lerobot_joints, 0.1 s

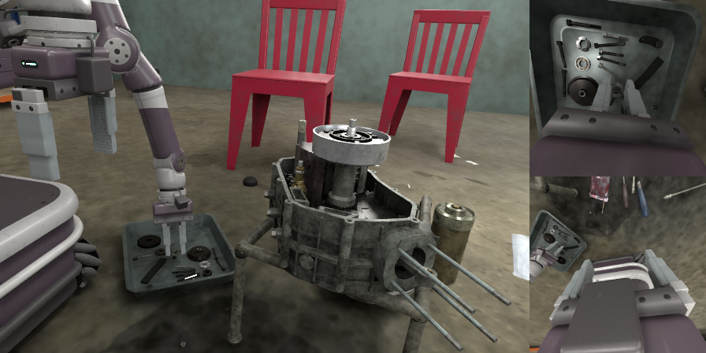R joints -20 21 31 98 0 30 20, 408 -65 415, 0 0 -100, 0 -100 0, 94. L joints 32 77 72 17 51 22 -141, 350 296 49, 15 -25 -96, -87 -49 0, 26. Torso joints 213. Camera 708 -422 559, -18 92 -36, 98 21 5
{"right_j1.pos": -19.6, "right_j2.pos": 20.8, "right_j3.pos": 31.1, "right_j4.pos": 97.8, "right_j5.pos": -0.1, "right_j6.pos": 30.4, "right_j7.pos": 19.7, "right_grip.pos": 100, "left_j1.pos": 32.3, "left_j2.pos": 76.9, "left_j3.pos": 72.4, "left_j4.pos": 16.7, "left_j5.pos": 50.6, "left_j6.pos": 22.1, "left_j7.pos": -141.4, "left_grip.pos": 27, "t1.pos": 213.4}

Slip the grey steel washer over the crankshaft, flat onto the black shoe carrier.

{"right_j1.pos": -19.6, "right_j2.pos": 20.8, "right_j3.pos": 31.2, "right_j4.pos": 97.8, "right_j5.pos": -0.1, "right_j6.pos": 30.3, "right_j7.pos": 19.7, "right_grip.pos": 100, "left_j1.pos": 32.4, "left_j2.pos": 73.8, "left_j3.pos": 74.3, "left_j4.pos": 18.1, "left_j5.pos": 50.3, "left_j6.pos": 22.3, "left_j7.pos": -141.2, "left_grip.pos": 22, "t1.pos": 213.4}
